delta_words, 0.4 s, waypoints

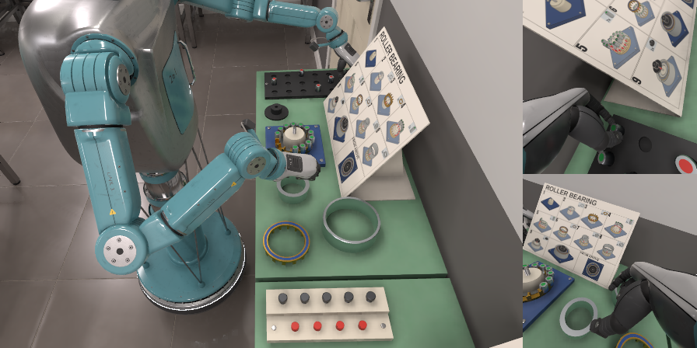R 59 662 584, 0 91 42, 100 0 1, 42, tips 15 7 124, 15 86 125, 7 44 74. L 268 752 1074, 1 100 0, -84 0 54, 7, tips 15 -31 124, 16 -61 126, 6 -44 74. Base. Camera 1637, -3 75 67, 100 4 0

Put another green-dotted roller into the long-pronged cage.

R close 1t500500500i500500500m500500499 L close 7t502478492i504523490m500500498
